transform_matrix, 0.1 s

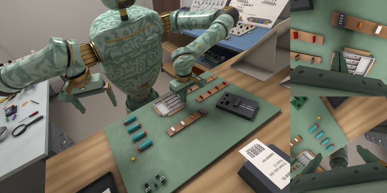R 411 -284 199, -1 0 -100, -38 -93 0, 110. L 461 60 46, 0 0 -100, -1 -100 0, 2. Base. Camera 822 -239 533, -69 23 -68, 48 86 -20
right matrix: 0.925 -0.380 -0.013 0.411 -0.380 -0.925 0.001 -0.284 -0.012 0.004 -1.000 0.199; gripper: 0.110
left matrix: 1.000 -0.007 0.000 0.461 -0.007 -1.000 0.002 0.060 0.000 -0.002 -1.000 0.046; gripper: 0.002
base: 0.000 0.000 0.000

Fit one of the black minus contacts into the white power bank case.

right matrix: 0.925 -0.379 -0.012 0.411 -0.380 -0.925 0.000 -0.284 -0.012 0.004 -1.000 0.199
left matrix: 1.000 -0.007 0.000 0.461 -0.007 -1.000 0.001 0.060 0.000 -0.001 -1.000 0.043; gripper: 0.000
